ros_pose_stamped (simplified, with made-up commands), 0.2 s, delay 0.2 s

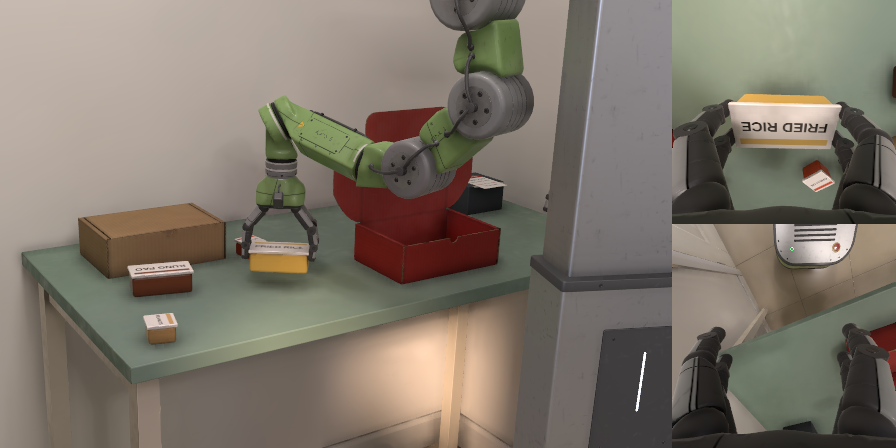R 383 -179 141, 0 0 -100, 0 100 0, 126, tips 18 -74 147, 18 74 147, -18 74 147, -18 -74 147. L 387 446 71, 1 0 -100, 23 97 0, 109, tips 19 64 147, 18 -61 147, -18 -61 147, -18 62 147. Base. Camera -1239 690 634, 93 -20 -30, -20 -98 3
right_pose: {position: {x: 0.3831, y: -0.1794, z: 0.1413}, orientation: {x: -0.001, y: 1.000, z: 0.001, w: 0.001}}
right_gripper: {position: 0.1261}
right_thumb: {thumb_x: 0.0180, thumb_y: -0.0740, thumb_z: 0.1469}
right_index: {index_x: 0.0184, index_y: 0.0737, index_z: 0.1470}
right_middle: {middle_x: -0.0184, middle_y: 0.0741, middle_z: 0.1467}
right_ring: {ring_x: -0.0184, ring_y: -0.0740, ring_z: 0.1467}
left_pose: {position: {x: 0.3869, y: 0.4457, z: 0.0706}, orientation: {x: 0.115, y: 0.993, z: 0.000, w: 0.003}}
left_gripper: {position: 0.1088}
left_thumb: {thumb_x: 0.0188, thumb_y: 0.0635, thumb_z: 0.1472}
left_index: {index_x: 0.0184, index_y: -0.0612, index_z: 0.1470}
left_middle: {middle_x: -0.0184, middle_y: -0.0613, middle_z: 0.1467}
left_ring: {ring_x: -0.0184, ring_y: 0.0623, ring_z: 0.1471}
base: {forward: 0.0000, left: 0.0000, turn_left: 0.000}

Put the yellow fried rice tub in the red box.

right_pose: {position: {x: 0.3830, y: -0.1798, z: 0.1412}, orientation: {x: -0.001, y: 1.000, z: 0.001, w: 0.002}}
right_thumb: {thumb_x: 0.0179, thumb_y: -0.0741, thumb_z: 0.1469}
right_index: {index_x: 0.0184, index_y: 0.0736, index_z: 0.1469}
right_middle: {middle_x: -0.0184, middle_y: 0.0736, middle_z: 0.1468}
right_ring: {ring_x: -0.0184, ring_y: -0.0740, ring_z: 0.1468}
left_pose: {position: {x: 0.3965, y: 0.3957, z: 0.1362}, orientation: {x: 0.070, y: 0.998, z: -0.002, w: 0.002}}
left_gripper: {position: 0.0938}
left_thumb: {thumb_x: 0.0188, thumb_y: 0.0535, thumb_z: 0.1488}
left_index: {index_x: 0.0184, index_y: -0.0458, index_z: 0.1489}
left_middle: {middle_x: -0.0184, middle_y: -0.0444, middle_z: 0.1488}
left_ring: {ring_x: -0.0184, ring_y: 0.0449, ring_z: 0.1490}
base: {forward: 0.0001, left: 0.0000, turn_left: 0.000}
